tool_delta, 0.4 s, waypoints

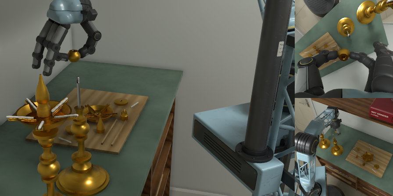R -191 378 1045, 0 100 0, -76 0 -65, 30, tips 0 -28 158, 30 95 176, 0 25 159, -30 95 176. Base. Camera 756, 1 43 90, 100 -3 0

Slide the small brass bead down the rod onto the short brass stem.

R541516517500500499485t500514494i500500500m500479490r500500500 B500500500
